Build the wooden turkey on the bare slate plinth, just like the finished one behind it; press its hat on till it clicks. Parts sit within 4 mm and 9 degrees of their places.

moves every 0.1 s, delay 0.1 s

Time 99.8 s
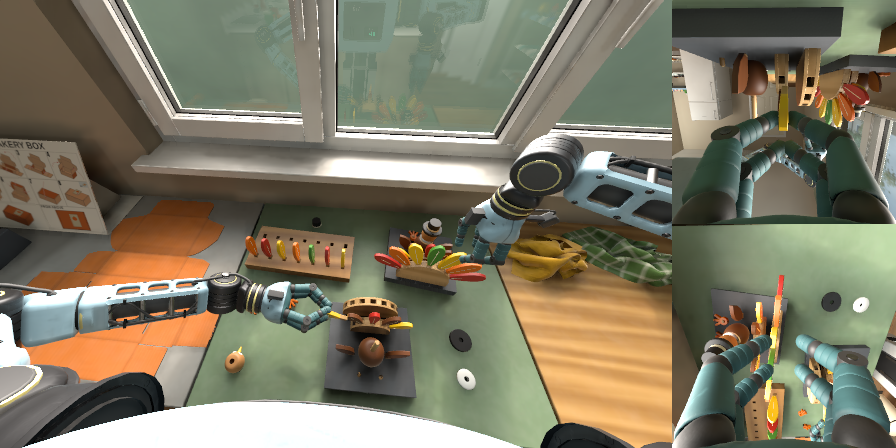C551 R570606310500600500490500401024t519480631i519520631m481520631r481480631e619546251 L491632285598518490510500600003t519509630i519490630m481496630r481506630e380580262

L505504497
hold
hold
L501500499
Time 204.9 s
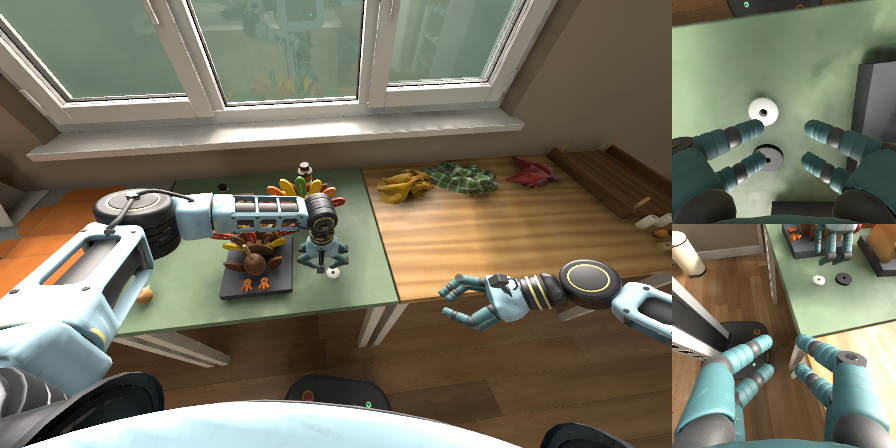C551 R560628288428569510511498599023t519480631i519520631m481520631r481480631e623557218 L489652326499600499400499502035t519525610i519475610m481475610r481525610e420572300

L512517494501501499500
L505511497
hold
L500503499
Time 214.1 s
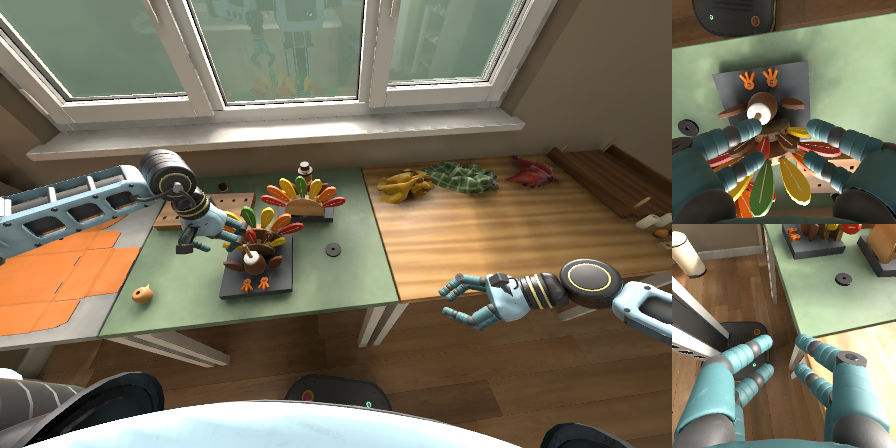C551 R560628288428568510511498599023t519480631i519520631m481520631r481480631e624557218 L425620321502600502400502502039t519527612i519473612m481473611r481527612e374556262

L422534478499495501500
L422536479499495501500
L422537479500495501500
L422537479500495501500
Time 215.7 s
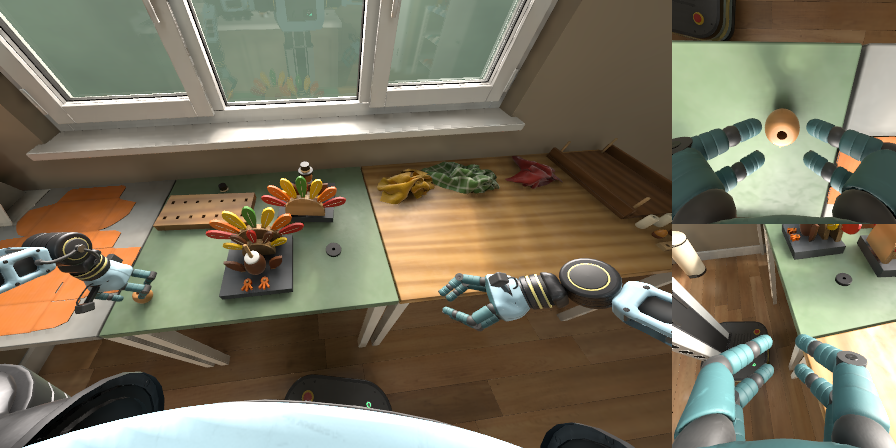C551 R561628289428569510511498599023t519480631i519520631m481520631r481480631e624557218 L361652305500600500401500489039t519527612i519473612m481473611r481527612e370556241

hold
hold
hold
hold
hold
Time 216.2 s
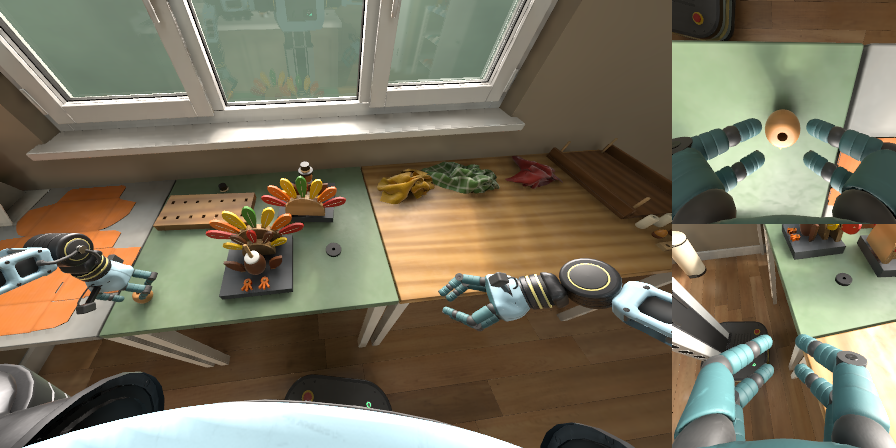C551 R561628289428569510511498599023t519480631i519520631m481520631r481480631e624557218 L362652305500600500401500489039t519527612i519473612m481473611r481527612e370556241

L501510499t500497498i500503498m500503498r500497498
L502521500500501500500
L502526500t500497498i500503498r500497498
L501522500t500497499i500503499m500503499r500497499
L500514499t500496499i500503499m500504499r500497499
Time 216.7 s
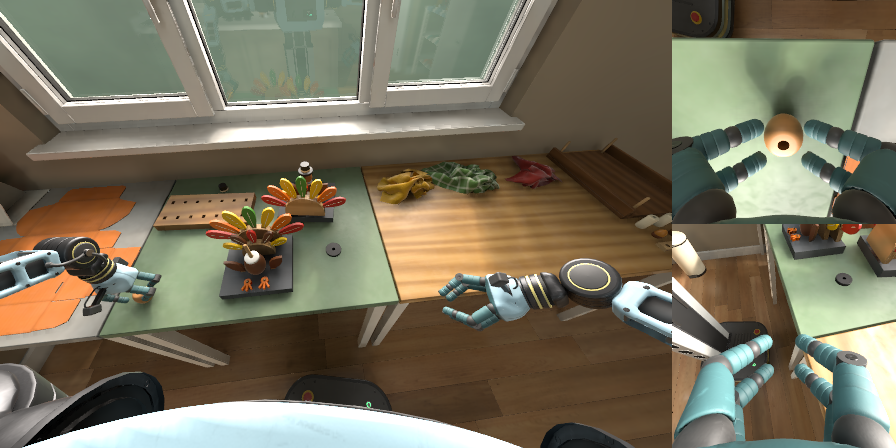C551 R561628289428569510511498599023t519480631i519520631m481520631r481480631e624557218 L362657306500600500401500489034t519525610i519475610m481475610r481525610e370557244

Lt500495499i500504499m500505499r500496499
Lt500495500i500506500m500505500r500494500
Lt500495500i500505500m500505500r500495500
L500500499t500499500i500501500m500501500r500499500
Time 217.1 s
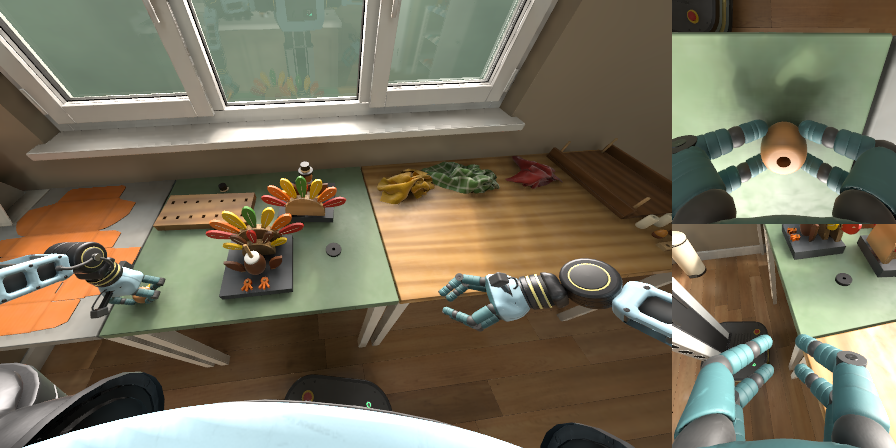C551 R561628288428569510511498599023t519480631i519520631m481520631r481480631e624557218 L362661306500600500401500490025t519520609i519479609m481480609r481521609e370558246

Lt500499498i500503497m500503497r500497497
Lt500497497i500507495m500506496r500493495
Lt500495497i500509495m500508495r500491495
Li500508496r500492496
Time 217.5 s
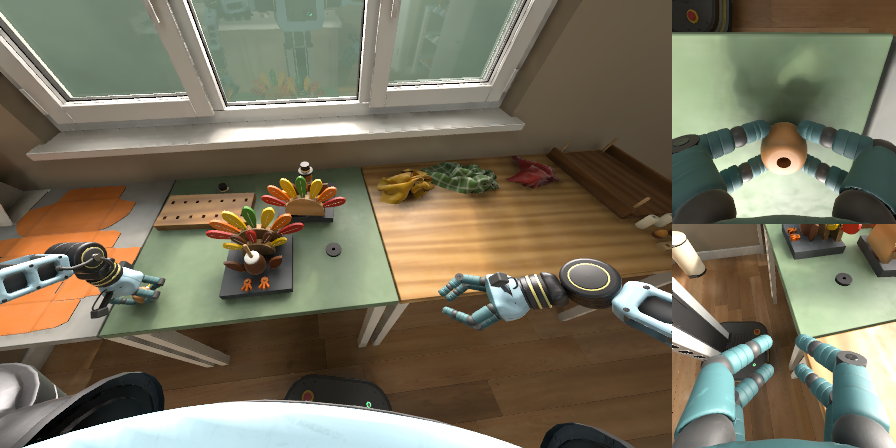C551 R561628289428569510511498599023t519480631i519520631m481520631r481480631e624557218 L362661306500600500401500490022t519518608i519480609m481481608r481520609e370558246

Li500507496r500493496
L501498499500501500500
L504493500500504500500
L508486501500509500500
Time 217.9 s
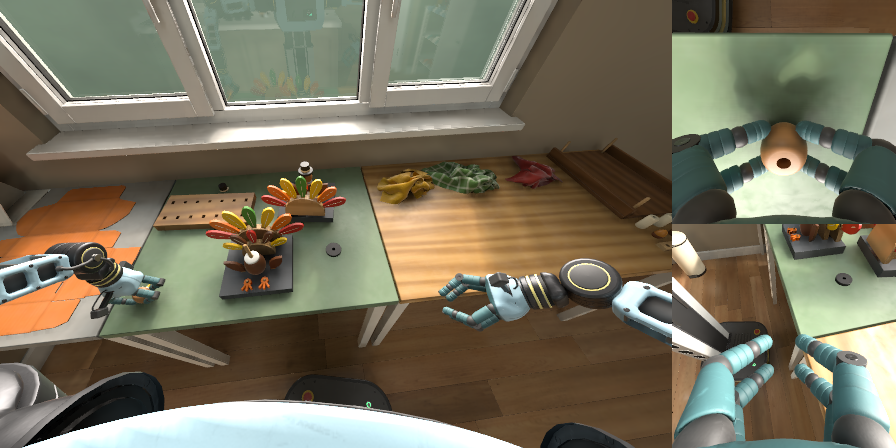C551 R561628288428569510511498599023t519480631i519520631m481520631r481480631e624557218 L362661305500600500400500490020t519518608i519481608m481482608r481519608e370558246

L518478504500521500500
L530473507500534500500
L540471510500545500500
L546471512500552500500
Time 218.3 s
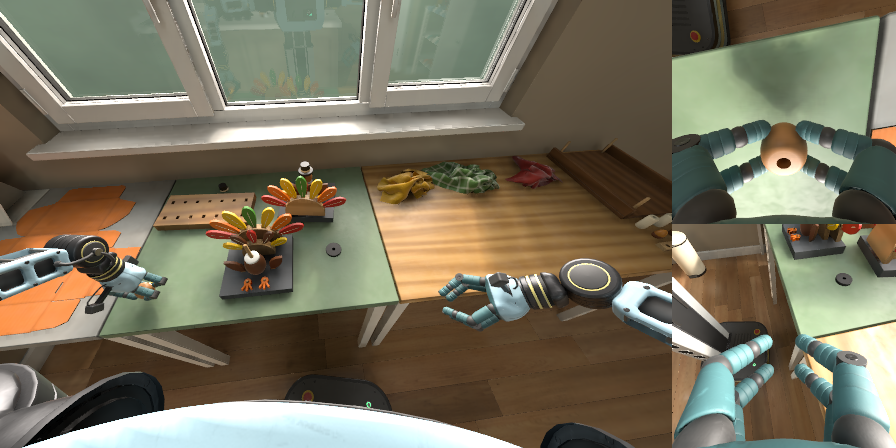C551 R561628289428569510511498599023t519480631i519520631m481520631r481480631e624557218 L368655307500600500401500513020t519518608i519481608m481482608r481519608e370557244

L549472512500556500500
L550472512500558500500
L551472512500559500500
L551472512500559500500
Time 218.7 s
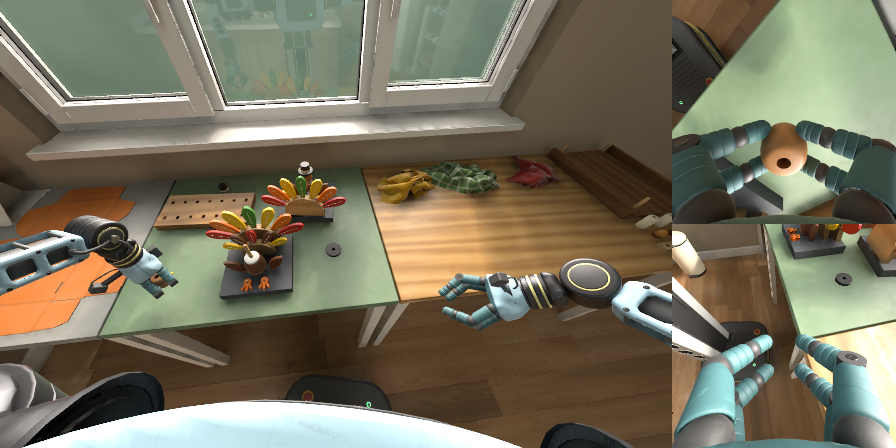C551 R560628288428569510511498599023t519480631i519520631m481520631r481480631e624557218 L383646311500600500425500566020t519518608i519481608m481482608r481519608e370556243

L551473512500559499500
L551473512500558499500
L551473512500558499500
L550473512500558500500
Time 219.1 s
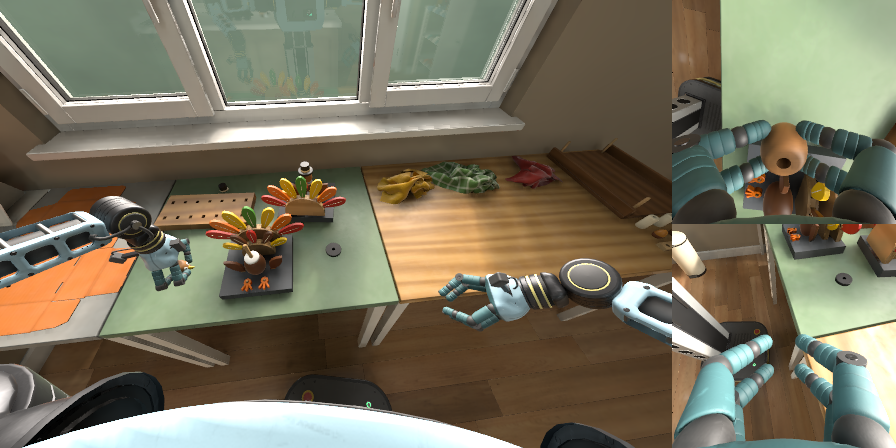C551 R560628288428569510511498599023t519480631i519520631m481520631r481480631e624557218 L400637315500600500486500599020t519518608i519481608m481482608r481519608e371557249

L550473512500558500500
L550473512500559500500
Re500501500 L551473512500559499500e510500533
L551473512500559499500
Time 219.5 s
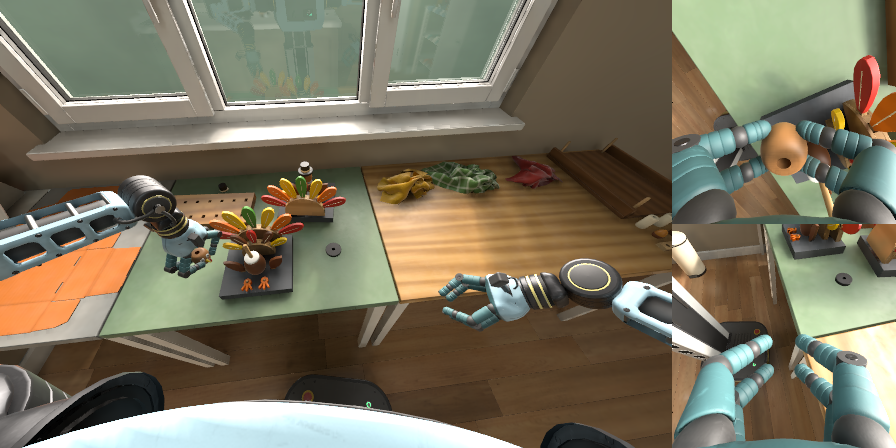C551 R560628288428569510511498599023t519480631i519520631m481520631r481480631e624557218 L414629319500600500540500592020t519518608i519481608m481482608r481519608e372558255

L550473511500558500500
L548475511500556500500
L544479510500551500500
L537484509500543499500
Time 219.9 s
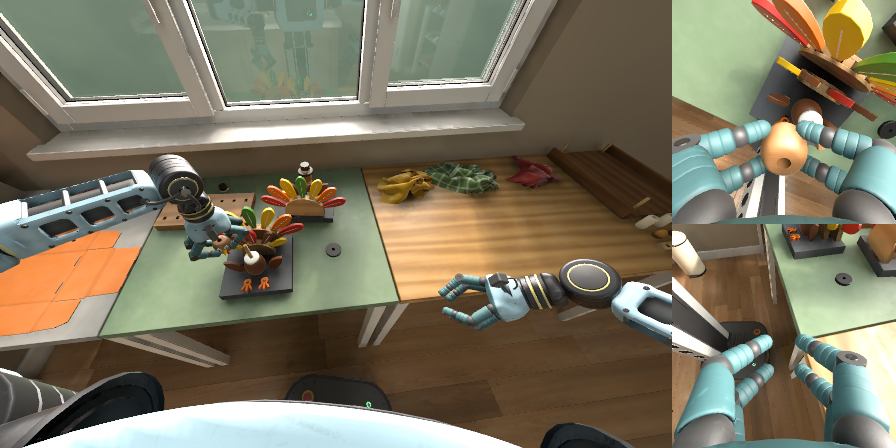C551 R560628288428569510511498599023t519480631i519520631m481520631r481480631e624557218 L429622322500600500585500552020t519518608i519481608m481482608r481519608e376558266

L528492506500532499500
L518498503500522499500
L510503501
L504505500
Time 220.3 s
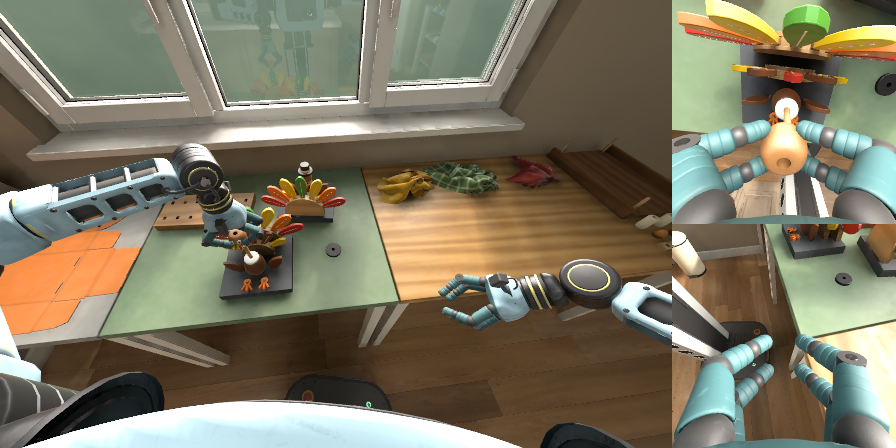C551 R560628288428569510511498599023t519480631i519520631m481520631r481480631e624557218 L438619324500600500598500519020t519518608i519481608m481482608r481519608e380558274

hold
L500503500
hold
L500501499
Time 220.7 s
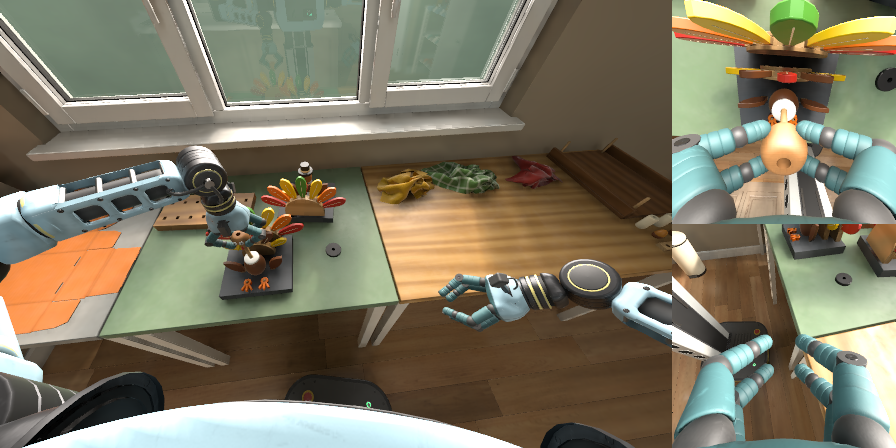C551 R560628288428569510511498599023t519480631i519520631m481520631r481480631e624557218 L439620325500600500599500517020t519518608i519481608m481482608r481519608e381559275

hold
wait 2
L499501499499497500500
L499503498498494501500
L499505498
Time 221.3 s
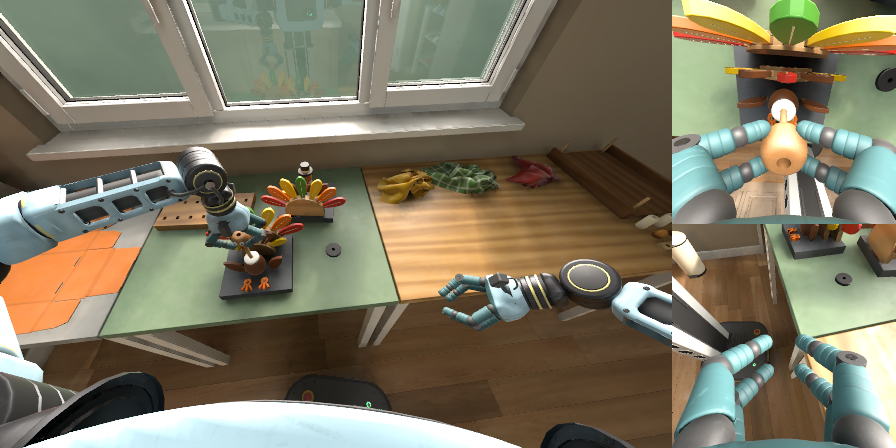C551 R560628288428569510511498599023t519480631i519520631m481520631r481480631e624557218 L439621325500600500599500517020t519518608i519481608m481482608r481519608e381559275

L500506498
L500508499
L500510499
L500514499
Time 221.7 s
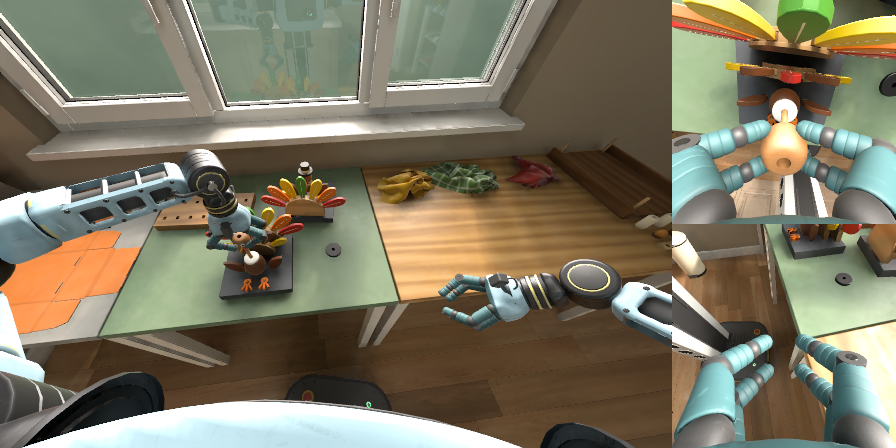C551 R560628288428569510511498599023t519480631i519520631m481520631r481480631e624557218 L439623324499600498598501522020t519518608i519481608m481482608r481519608e381560275

L499518499
L499525499e502503503
L499530499
L500530499
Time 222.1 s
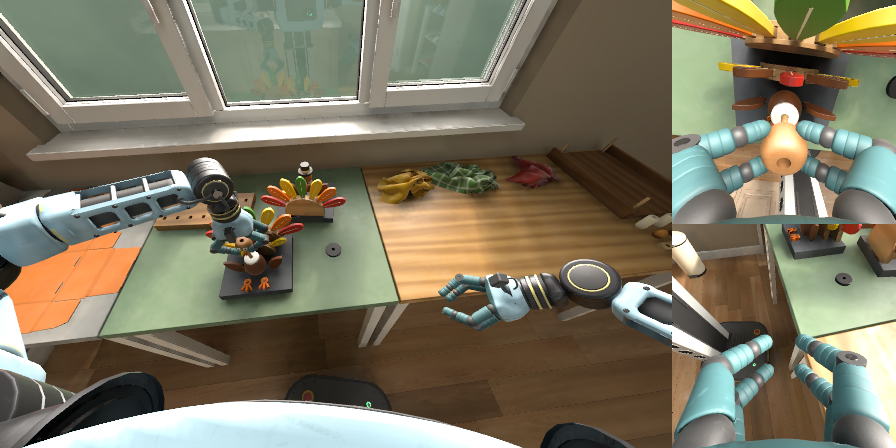C551 R560628288428569510511498599023t519480631i519520631m481520631r481480631e624557218 L439628324499600498598501522020t519518608i519481608m481482608r481519608e382561276

L500525499
L500517499
hold
hold
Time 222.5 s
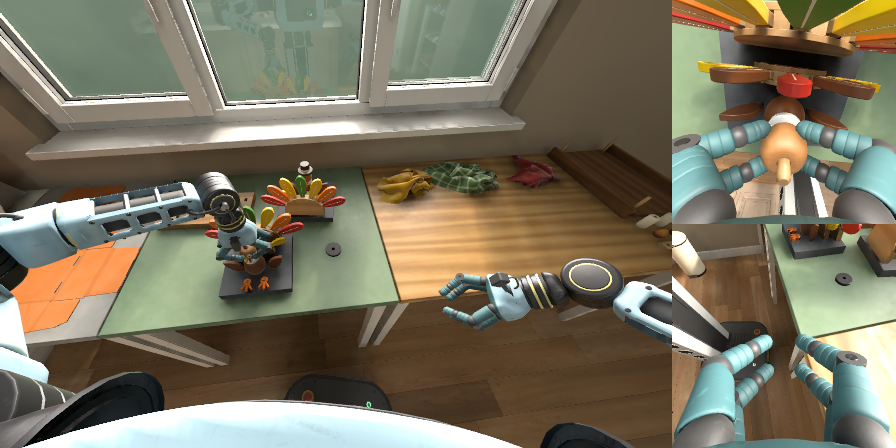C551 R560627288428569510511498599023t519480631i519520631m481520631r481480631e624557218 L439636324499600498598501522020t519517608i519481608m481482608r481519608e383562277

hold
L499500499
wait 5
L499501500
hold
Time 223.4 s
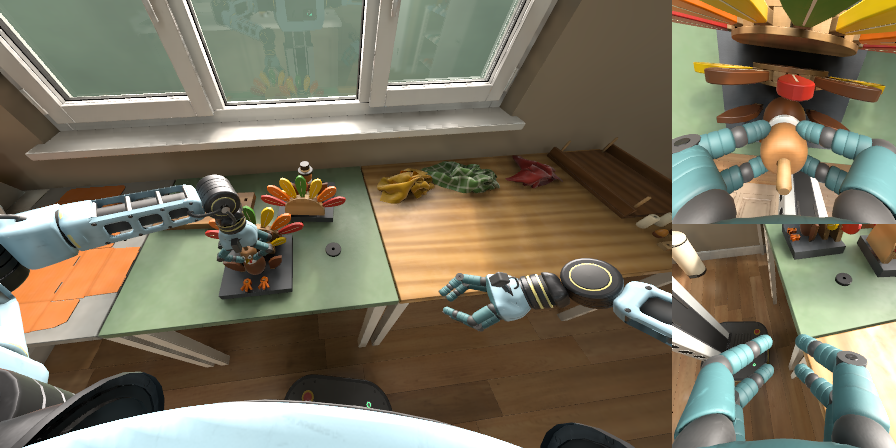C551 R560627288428569510511498599023t519480631i519520631m481520631r481480631e624557218 L438636324499600498598501522020t519517608i519481608m481482608r481519608e383562277

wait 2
L499500499t500498499i500503498m500503499r500496498
Lt500500501i500500501m500500501r500500501
L499499499t500502500i500498500m500498500r500502500
L499498499t500504500i500496500m500496500r500504500
L500494499t500509503i500493503m500492503r500508503
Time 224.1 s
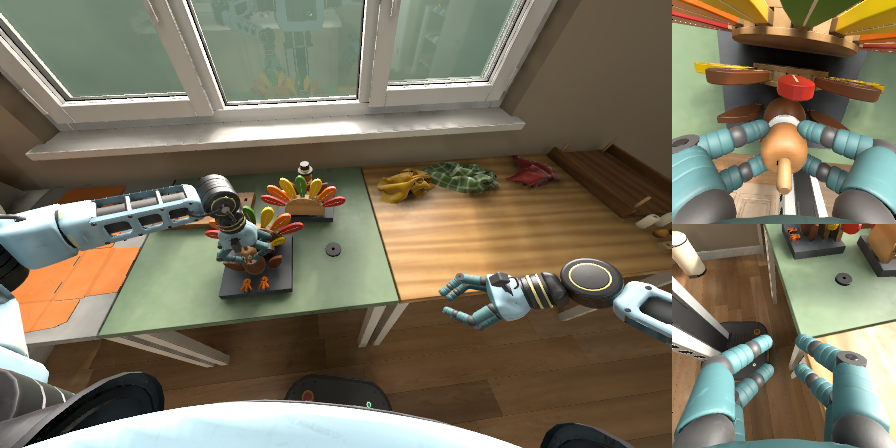C551 R560627288428569510511498599023t519480631i519520631m481520631r481480631e624557218 L438636325499600498598501522024t519519608i519479609m481481609r481521609e383562277

L500486499t500510504i500491504m500490504r500509504
L500471499t500507503i500494503m500493503r500506503
L501460500500499500500t500502502i500497502m500497502r500502502
L505458501i500499501r500500501
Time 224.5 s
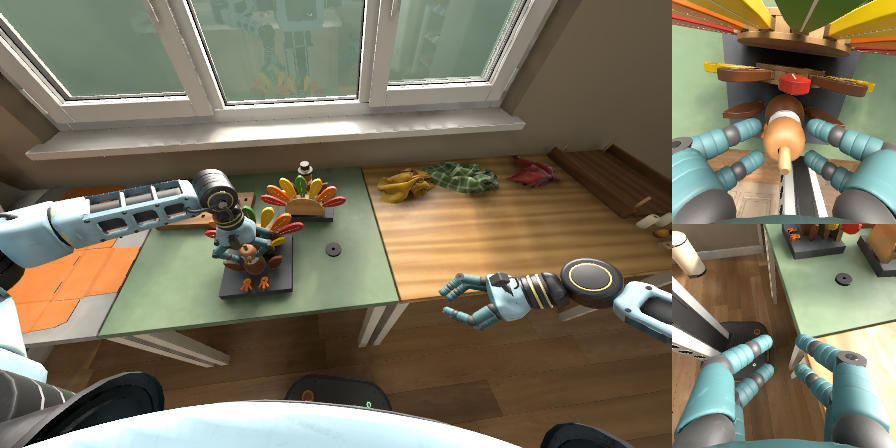C551 R560627288428569510511498599023t519480631i519520631m481520631r481480631e624557217 L438631324499600498598501522040t519528612i519472612m481472612r481528612e382561276

L512465504500499500500
L527482509500498500500
L543499515500497500500
L557516521501497500500
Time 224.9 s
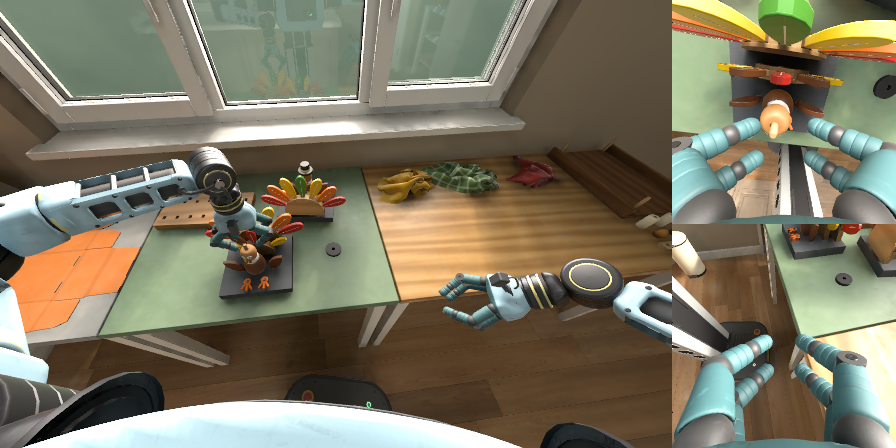C551 R560627288428569510511498599023t519480631i519520631m481520631r481480631e624557218 L445622327499600498597501524041t519528613i519471613m481472613r481528613e386559281

L566527524501497500500
L571534525501497499500
L572539525502497499500
L572541525502497499500e569520534
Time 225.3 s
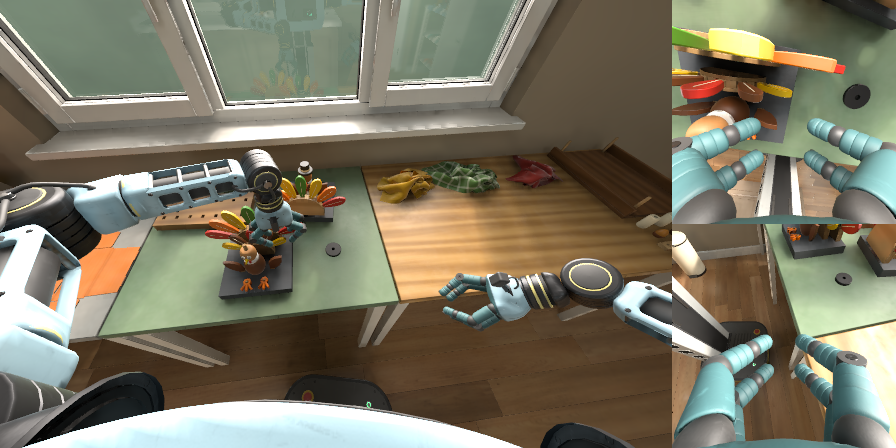C551 R560627288428569510511498599023t519480631i519520631m481520631r481480631e624557217 L463629334499600498596501527041t519528613i519471613m481472613r481528613e397563291

L571542525502497499500
L566541523502497499500
L558540520502497499500
L544538515
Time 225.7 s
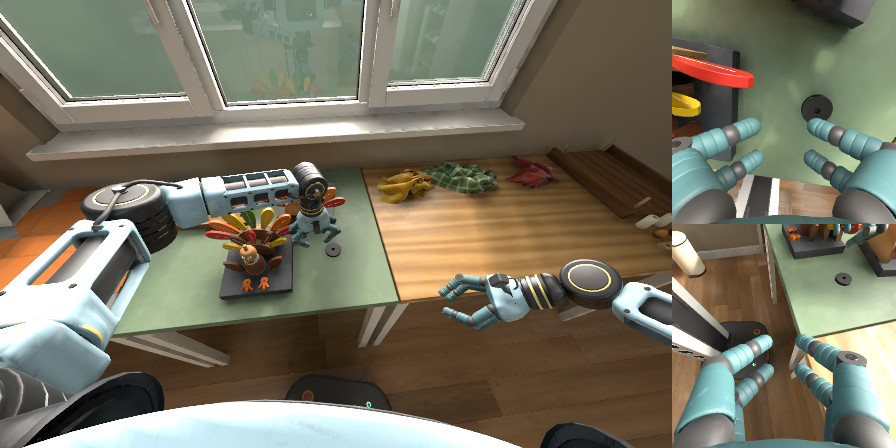C551 R560628288428569510511498599023t519480631i519520631m481520631r481480631e624557217 L484643341499600498595501530041t519528613i519471613m481472613r481528613e419570301

L529536510
L515531505502499500500
L506525502
L501517500
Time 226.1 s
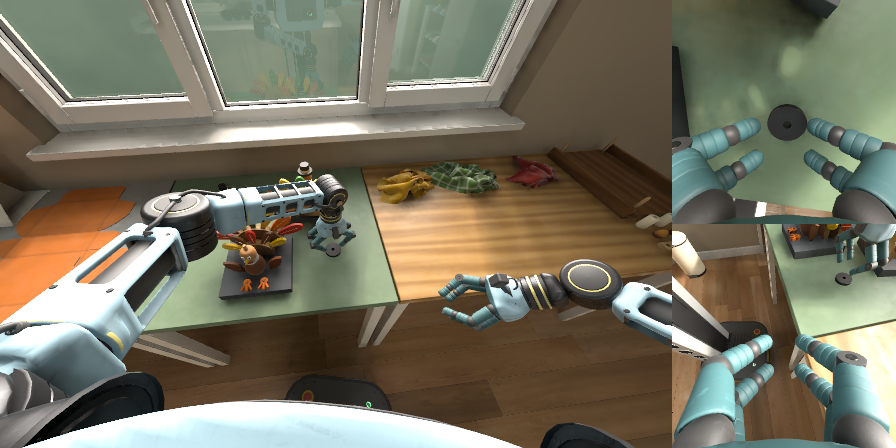C551 R560628288428569510511498599023t519480631i519520631m481520631r481480631e623557217 L493654345499600499595501532041t519528613i519471613m481472613r481528613e434576302

L499511499
L499506499
hold
L500502499
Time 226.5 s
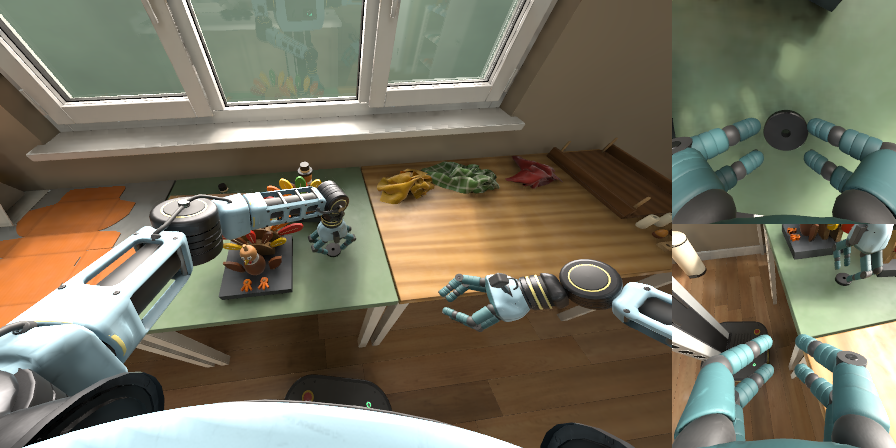C551 R560628288428569510511498599023t519480631i519520631m481520631r481480631e623557218 L494657345499600500595501532041t519528613i519471613m481472613r481528613e436578301

hold
hold
hold
hold
L500506498500500499500t500498497i500503497m500502497r500498497
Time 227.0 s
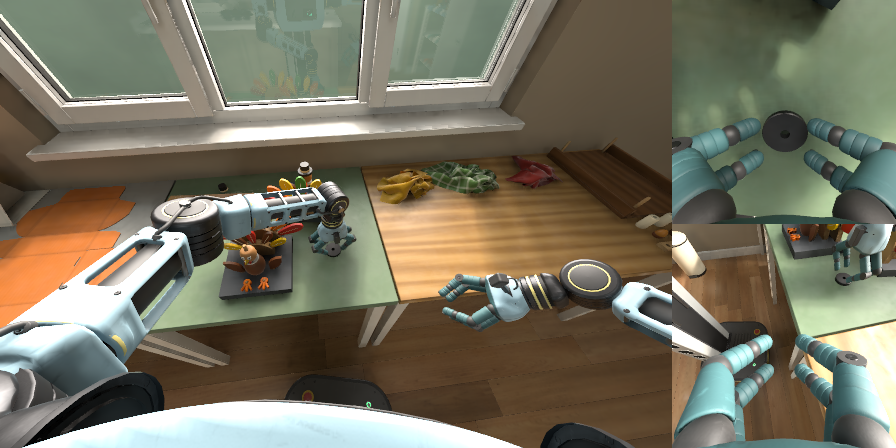C551 R560628288428569510511498599023t519480631i519520631m481520631r481480631e623557218 L494658345499600500595501532041t519528613i519471613m481472613r481528613e436578301

L501513497
L501516497t500498497m500503497
L500514498t500497498i500503498m500503498r500497498
Lt500496499i500504499m500504499r500497498
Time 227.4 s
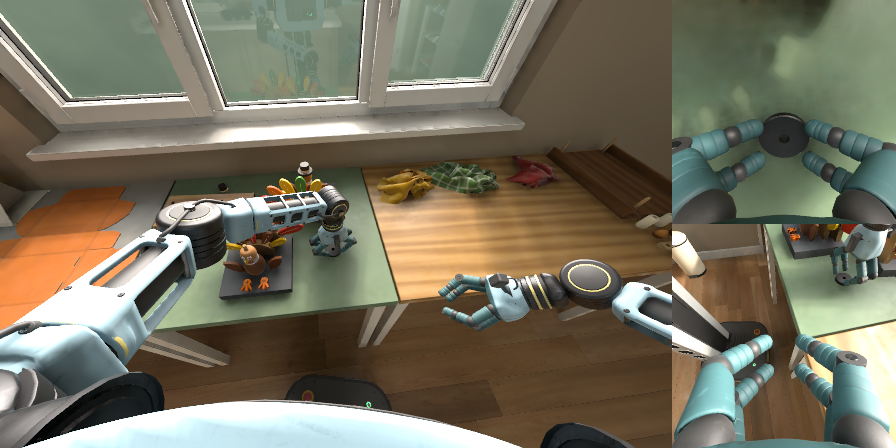C551 R560628288428569510511498599023t519480631i519520631m481520631r481480631e623557218 L495661344500600500595500532035t519525610i519474610m481475610r481526610e437579301

L499504499t500495500m500505500r500496499
Lt500495500i500505500m500505500r500496500
Lt500499499i500502499m500502499r500498499
Lt500498498i500504497m500504497r500496498
Lr500497498
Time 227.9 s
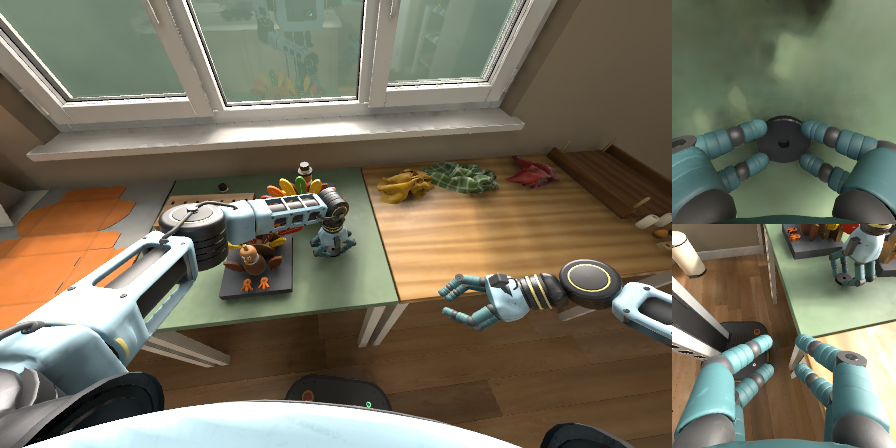C551 R560628288428569510511498599023t519480631i519520631m481520631r481480631e623557218 L495663344500600500595500532029t519522609i519478609m481477609r481523609e438580300

hold
Li500503499
hold
L499500499
L499498499
L499494499
L499489499
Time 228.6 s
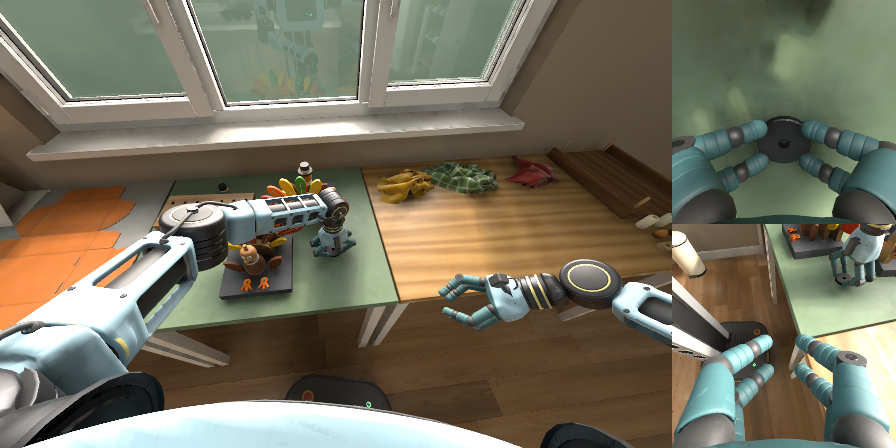C551 R560628288428569510511498599023t519480631i519520631m481520631r481480631e623557218 L495663344500600500595500532029t519522609i519478609m481477609r481523609e438580300

L499486499
L499488499t500497498i500505498m500506497r500496498
hold
Lt500495497i500506497m500507496r500495497
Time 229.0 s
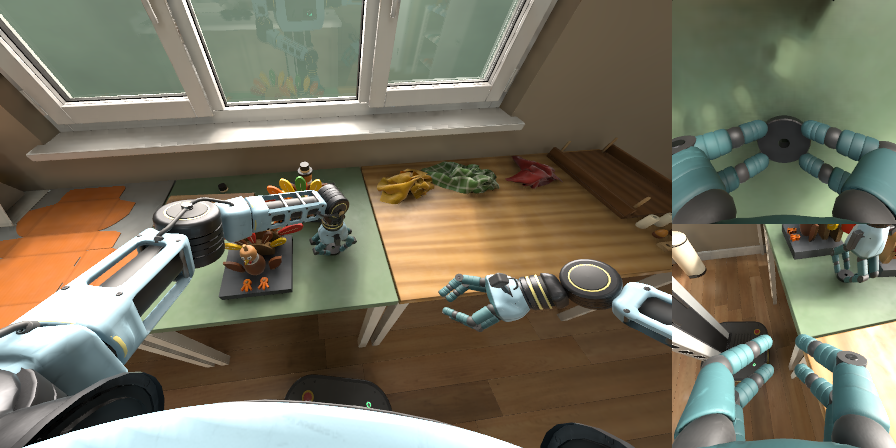C551 R560628288428568510511498599023t519480631i519520631m481520631r481480631e623557218 L495659344500600500595500532028t519522609i519478609m481478609r481523609e436579301

hold
hold
L499492499
L498484499
L491474496
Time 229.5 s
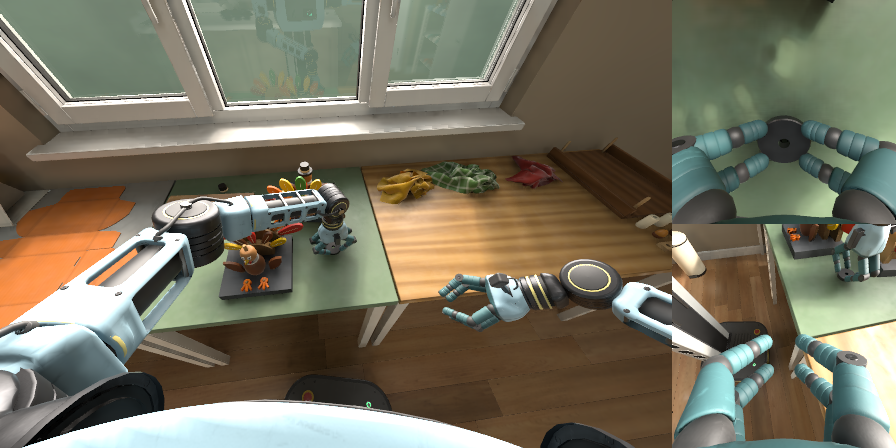C551 R560628288428569510511498599023t519480631i519520631m481520631r481480631e623557218 L495659344500600500595500532028t519522609i519478609m481478609r481523609e436578301

L481468493
L464462487
L449458481500501500500
L437456477
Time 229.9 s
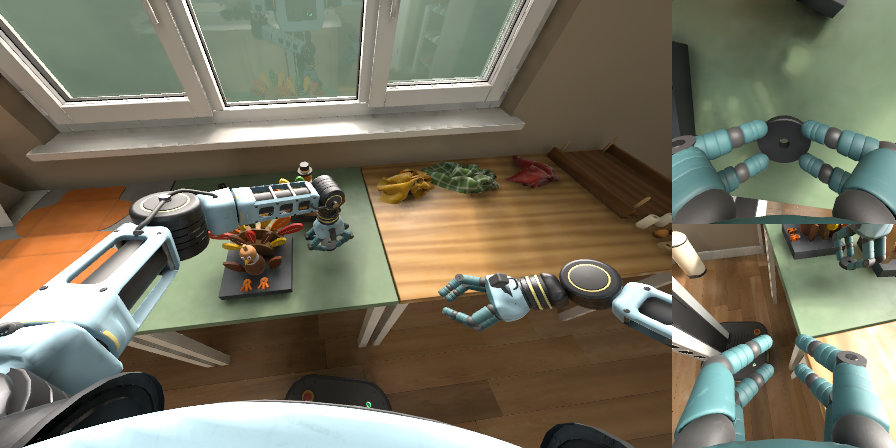C551 R560628288428568510511498599023t519480631i519520631m481520631r481480631e623557217 L490650343500600500595500532028t519522609i519478609m481478609r481523609e428574302

L430456474
L427457473499501500500
L426457473
L426459472499502500500
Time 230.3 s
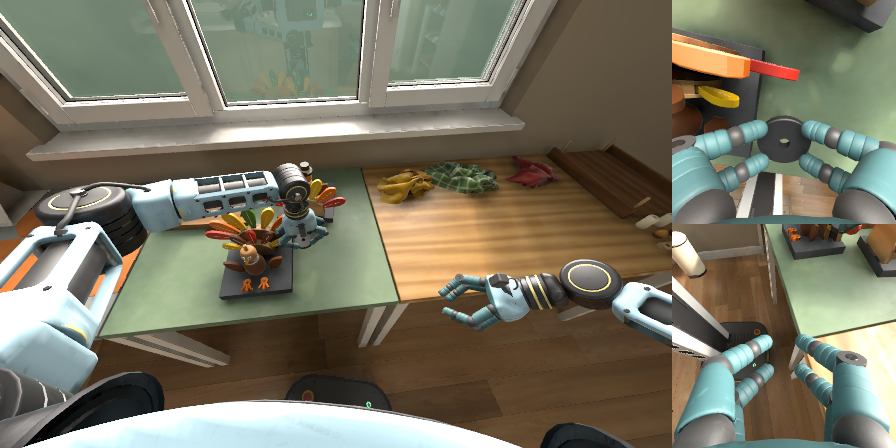C551 R560628288428568510511498599023t519480631i519520631m481520631r481480631e624557218 L471637336501600501595499531028t519522609i519478609m481478609r481523609e406567296

L429461473
L436467476
L445474479498501501500
L460485484
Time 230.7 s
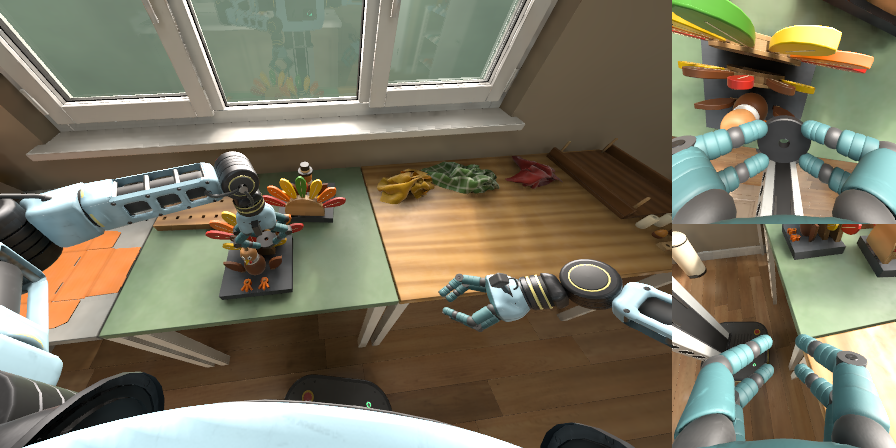C551 R560628288428568510511498599023t519480631i519520631m481520631r481480631e624557218 L449624328501600502596498529028t519522609i519478609m481478609r481523609e387561282

L473494489
L485502494
L492504497
L497504499
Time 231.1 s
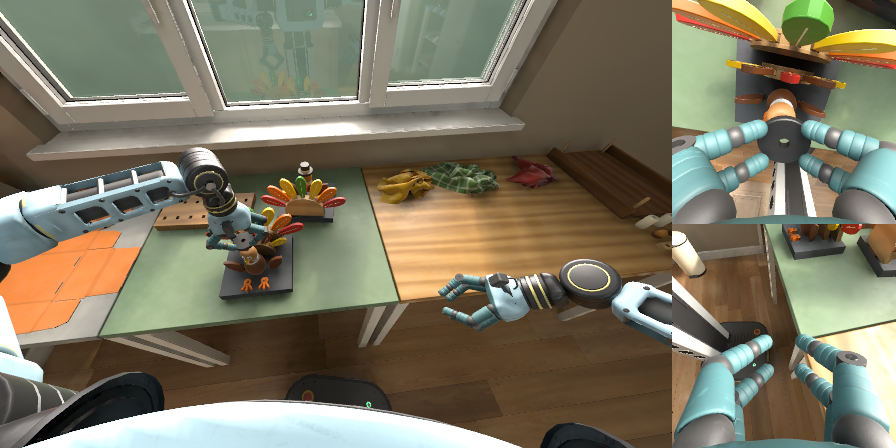C551 R560628288428569510511498599023t519480631i519520631m481520631r481480631e624557218 L439621325501600500596499529028t519522609i519478609m481478609r481523609e381559275

L499503499
hold
hold
hold
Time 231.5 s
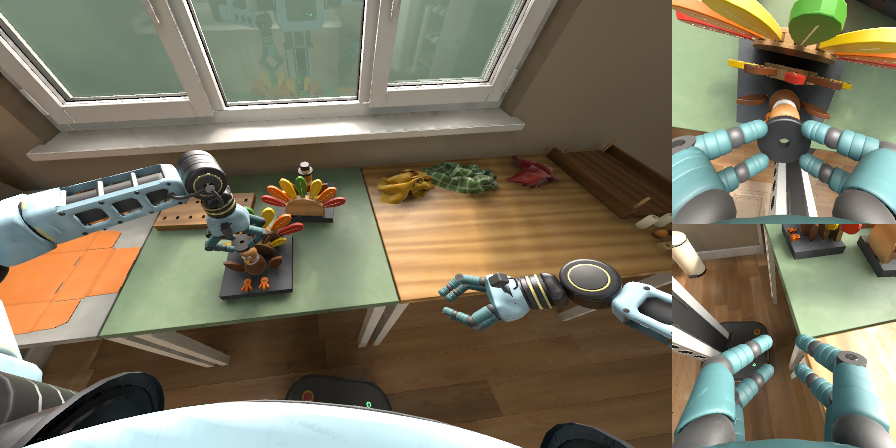C551 R560628288428569510511498599023t519480631i519520631m481520631r481480631e624557218 L438622324500600500596500529028t519522609i519478609m481478609r481523609e381559274

hold
L500502499501501501500
L501504500502501502500
L501506500
L500506500
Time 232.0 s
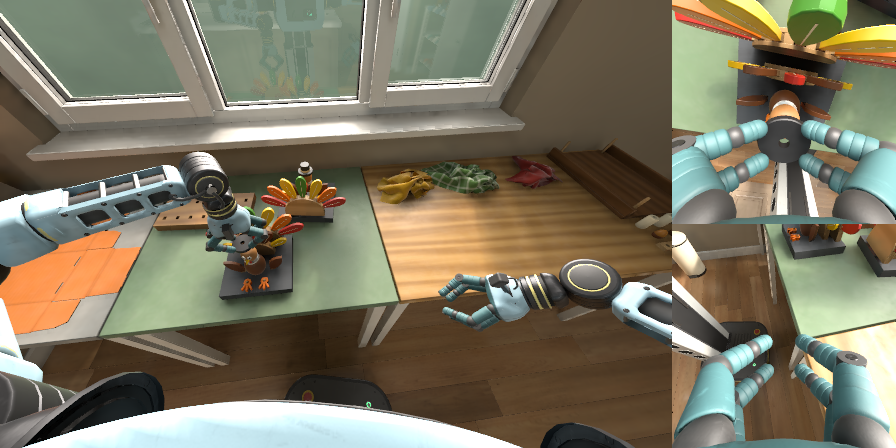C551 R560628288428569510511498599023t519480631i519520631m481520631r481480631e624557218 L438623325499600501596500528028t519522609i519478609m481478609r481523609e381559274

L500508499
L500509499
L500513499
L500515499
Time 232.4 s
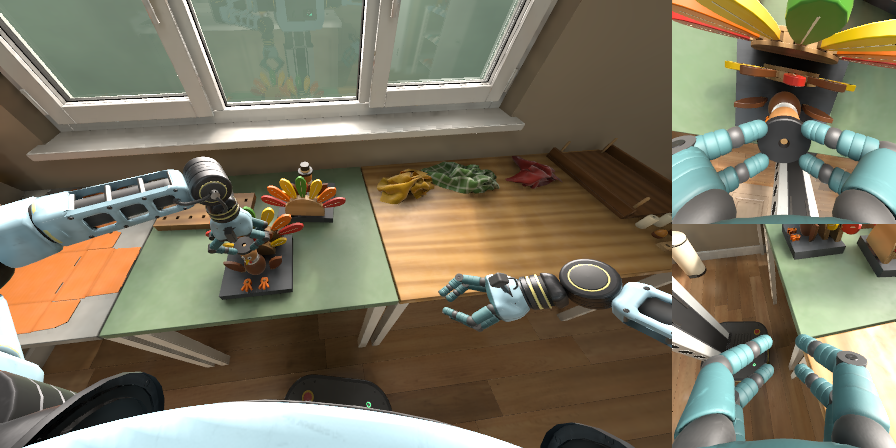C551 R560628288428569510511498599023t519480631i519520631m481520631r481480631e624557218 L439626325499600501596501528028t519522608i519478609m481478609r481523608e381560275

L499512499
hold
hold
hold
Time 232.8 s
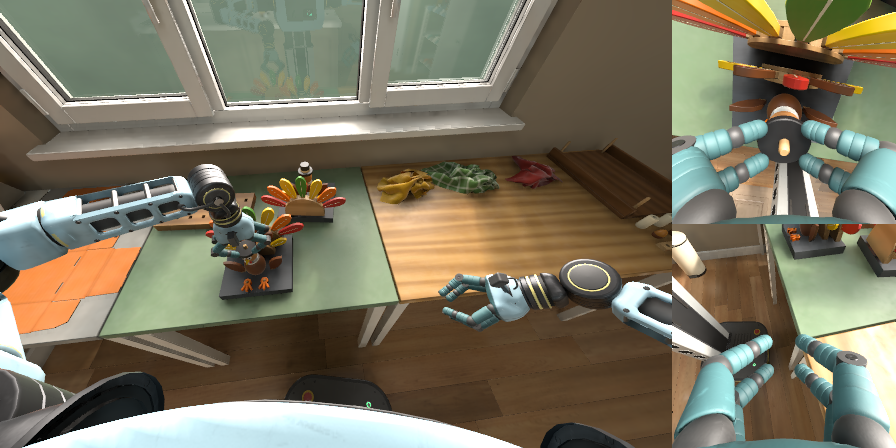C551 R560628288428569510511498599023t519480631i519520631m481520631r481480631e624557218 L438629325499600501596501528028t519522608i519478609m481478609r481523608e381561275

hold
L500500499t500497499i500503499m500504498r500497500
Lt500499500i500499500m500500501r500500501
L500499499t500502500i500498500m500498500r500502500
L500498499t500503501i500497501m500497501r500503501
L500491499t500506504i500494504m500494504r500506505
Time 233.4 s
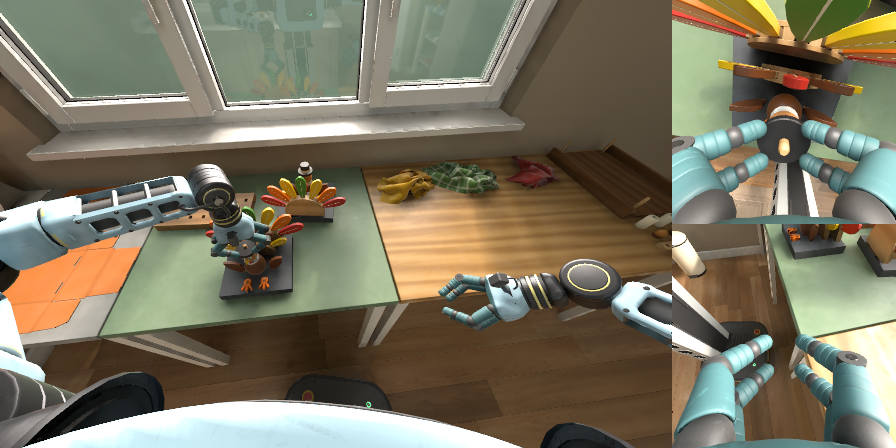C551 R560628288428569510511498599023t519480631i519520631m481520631r481480631e624557218 L439629325499600501596501528030t519523609i519477609m481477609r481523609e381561275

L499482499r500506505
L499468499r500503503
L499458499e497486498
L500458499e498485499
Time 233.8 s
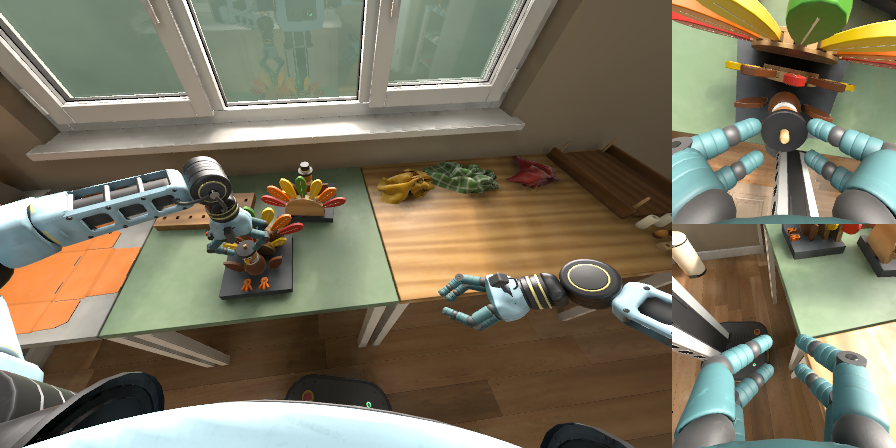C551 R560628288428569510511498599023t519480631i519520631m481520631r481480631e624557218 L439623325499600502596501528040t519528612i519472612m481472613r481528613e381560275

L500467499
L500480499
hold
hold
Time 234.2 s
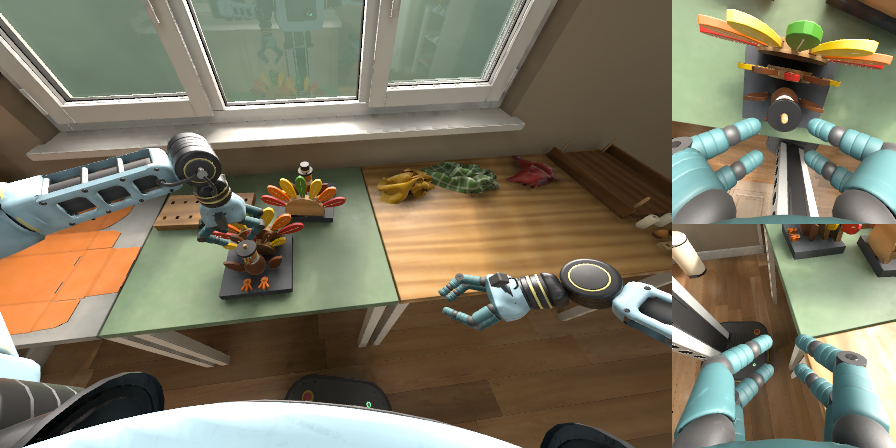C551 R560628288428569510511498599023t519480631i519520631m481520631r481480631e624557218 L438613325499600502596501528041t519528613i519472613m481471613r481528613e380556274

hold
L500499499
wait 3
B501502500
B506508500
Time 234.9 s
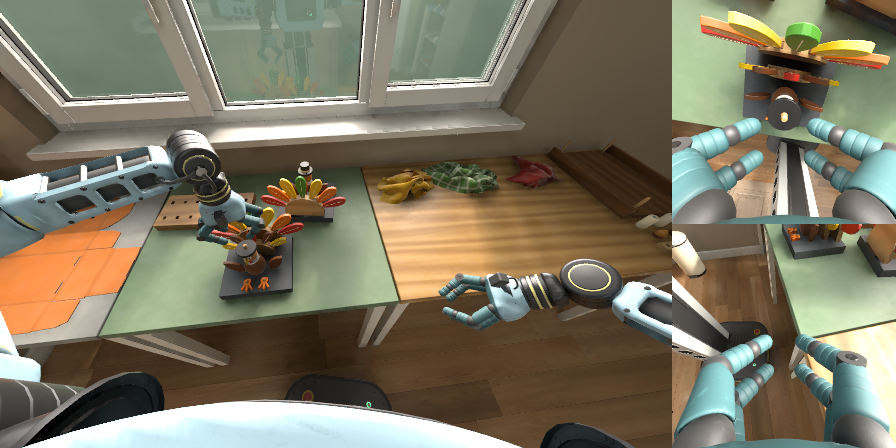C551 R560628288428569510511498599023t519480631i519520631m481520631r481480631e624557218 L439613325499600501596501528041t519528613i519472613m481471613r481528613e381556274

B512517500
L497501501 B518527500
B524536500
B529544500
